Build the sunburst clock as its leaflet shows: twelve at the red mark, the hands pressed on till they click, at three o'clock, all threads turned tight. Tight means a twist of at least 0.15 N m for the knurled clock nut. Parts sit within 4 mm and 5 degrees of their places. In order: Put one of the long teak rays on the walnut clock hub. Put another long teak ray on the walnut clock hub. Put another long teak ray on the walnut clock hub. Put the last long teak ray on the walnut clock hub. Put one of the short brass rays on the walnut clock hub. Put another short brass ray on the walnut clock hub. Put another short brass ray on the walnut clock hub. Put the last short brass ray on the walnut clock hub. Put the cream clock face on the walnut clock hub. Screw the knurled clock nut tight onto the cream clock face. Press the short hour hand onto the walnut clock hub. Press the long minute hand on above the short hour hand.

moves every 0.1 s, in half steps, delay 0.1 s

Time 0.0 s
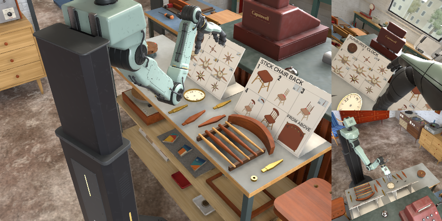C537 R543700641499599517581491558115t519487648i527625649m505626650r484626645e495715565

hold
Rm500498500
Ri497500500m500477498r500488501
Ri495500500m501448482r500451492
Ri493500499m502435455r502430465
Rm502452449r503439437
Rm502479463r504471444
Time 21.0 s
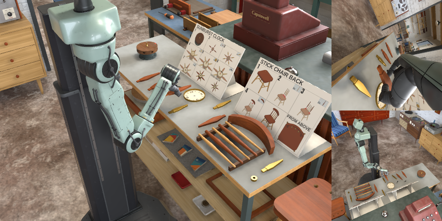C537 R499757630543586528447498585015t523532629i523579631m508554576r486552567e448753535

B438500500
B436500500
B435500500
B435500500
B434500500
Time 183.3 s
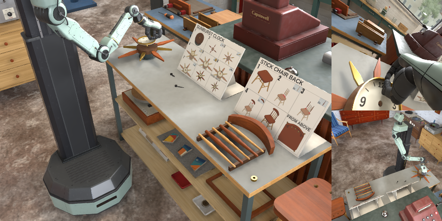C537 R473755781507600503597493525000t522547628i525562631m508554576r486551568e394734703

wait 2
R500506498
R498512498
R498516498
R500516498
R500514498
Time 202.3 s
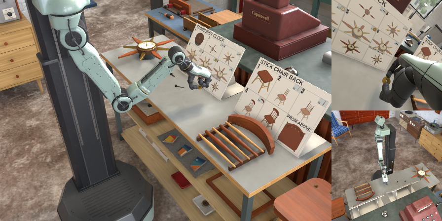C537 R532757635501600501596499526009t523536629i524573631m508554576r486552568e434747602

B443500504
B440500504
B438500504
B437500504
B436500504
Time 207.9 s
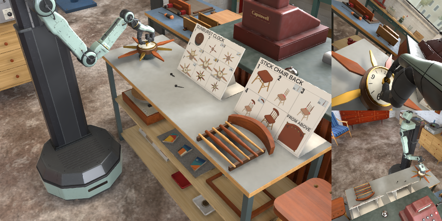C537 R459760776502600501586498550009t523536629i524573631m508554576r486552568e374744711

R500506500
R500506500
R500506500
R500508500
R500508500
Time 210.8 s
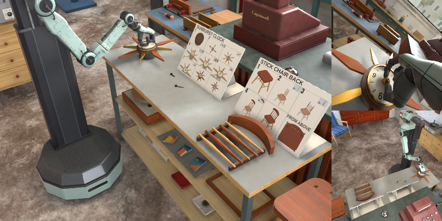C537 R459762776502600501586498550006t516537630i532571631m508554584r486551574e373745711

Rt508510495i495491495
Rt508511495
Ri500490495
Rt502499499i499502499
Rt501498499i499505499
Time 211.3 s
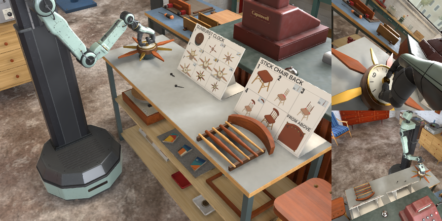C537 R459762776502600501586498550008t524536629i524573631m508554584r486551574e373745711

Rt499498500i500505500
Rt495499500i505502500
Rt489501500i510498500
Rt486502500i512496500
Rt490504500i509495500
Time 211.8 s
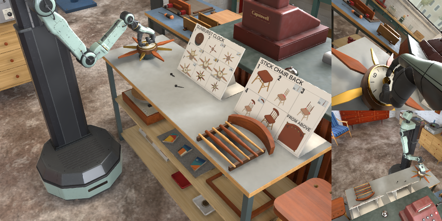C537 R459763776502600501586498550012t517534629i531576631m508554584r486551574e373745711

Rt497506499i502493499
Rt504510498i496490497
Rt507512497i494488496
Rt508509498i495492497
Ri495492496
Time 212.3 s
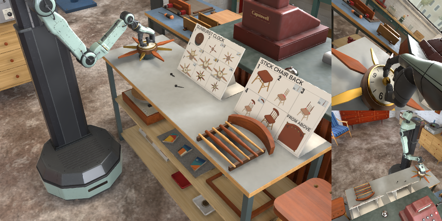C537 R459762776502600501586498550003t511539629i535569631m508554584r486551574e373745711

Rt509508496
Rt510508496i495492495
Rt510509495i495492494
Rt510509495i495492494
Rt509510495i495491494
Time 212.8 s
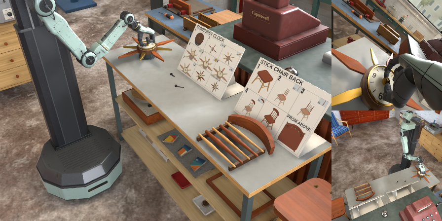C537 R459762776502600501586498550007t517537630i530572631m508554584r486551574e373745711

Rt508510495i496490495
Ri498490495
Rt502499500i499501500
Rt501498500i499504500
Rt501497500i500504500
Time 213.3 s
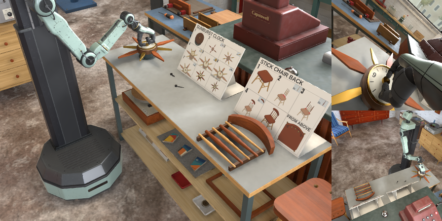C537 R459762776502600501586498550009t524536629i524573631m508554584r486551574e373745711

Rt497499499i503503499
Rt491500499i508500499
Rt487502500i512497500
R500500500t487503500i511495500
Rt494505500i505494500
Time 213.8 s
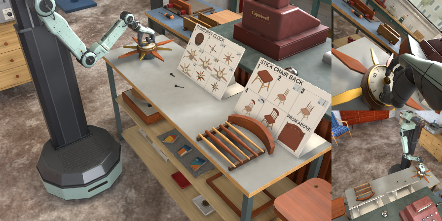C537 R459763776502600501586498550012t516534629i531576630m508554584r486551574e373745711

Rt502509499i498491498
Rt507512497i494489496
Rt509510497i495491496
Ri495492496
Rt509508497
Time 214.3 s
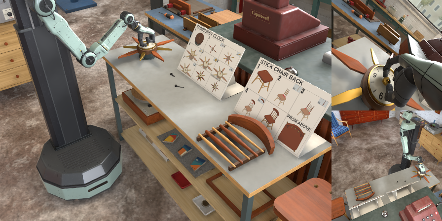C537 R459763776502600501586498550003t511540629i535569630m508554584r486551574e373745711

Rt509508496i494492495
Rt509508496i494492495
Rt510509495i494492495
Rt509510495i495491495
Rt509511495i497491495
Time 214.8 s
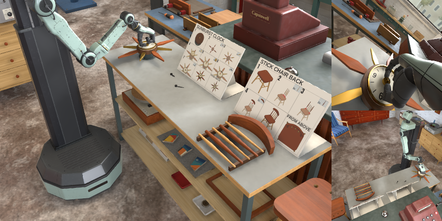C537 R459763776502600501586498550008t518536630i528572631m508554584r486551574e373745711

hold
Rt503500499i499500499
Rt502499499i499503499
Rt502498499i499505499
Rt499498499i501503500
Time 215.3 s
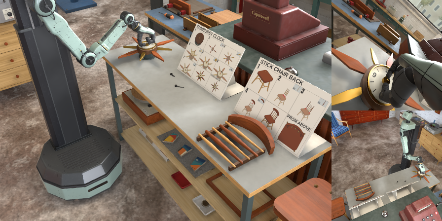C537 R459763776502600501586498550010t523535629i524575631m508554584r486551574e373745711

Rt494499500i506501500
Rt488501500i511498500
Rt486503500i512495500
Rt491504500i508494500
Rt499507499i501492499
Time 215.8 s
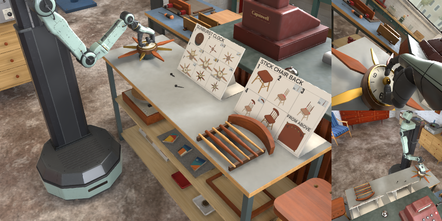C537 R459763776502600501586498550010t511535629i536574631m508554584r486551574e373745711

Rt505511498i495490497
Rt507512497i493489496
Rt508509498i495492497
Rt509508497i495492496
Rt509508496i495492495
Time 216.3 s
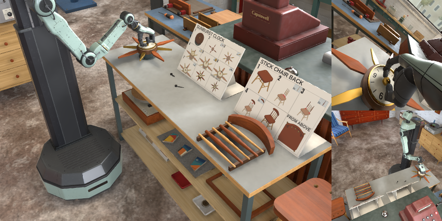C537 R459762776502600501586498550003t512539630i534569631m508554584r486551574e373745711

Rt509508496i494492495
Rt509509495
Rt510510495i495492494
Rt509510495i496491494
Rt508511495
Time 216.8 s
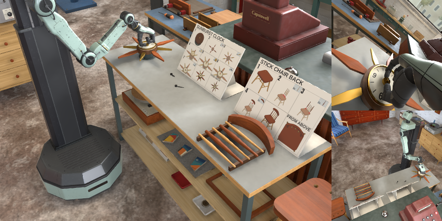C537 R459762776502600501586498550007t518537630i529572632m508554584r486551574e373745711

Ri499490495
Rt502499500i498501500
Rt502498499i499504499
Rt501498499i500505499
Rt496499499i504503499
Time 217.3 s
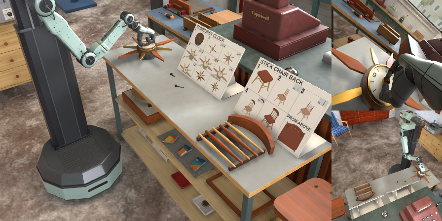C537 R459763776502600501586498550011t523535630i524575631m508554584r486551574e373745711

Rt490500500i509499500
Rt486502500i512496500
Rt489504500i510494500
Rt496506500i504494500
Rt503510499i497491498
